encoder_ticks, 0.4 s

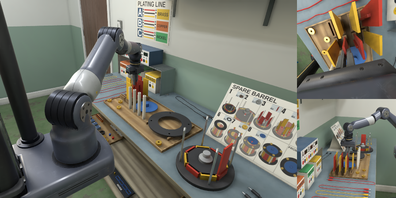R joints -37 67 35 0 78 -53, 579 391 149, 0 1 -100, 100 -1 0, 6. Torso joints 569. Base. Camera -71 -551 605, 57 69 -45, 79 -62 4
1629,2814,2441,2052,2932,1450,6,569,0,0,2048

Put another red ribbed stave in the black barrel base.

1629,2803,2433,2052,2951,1450,0,569,0,0,2048
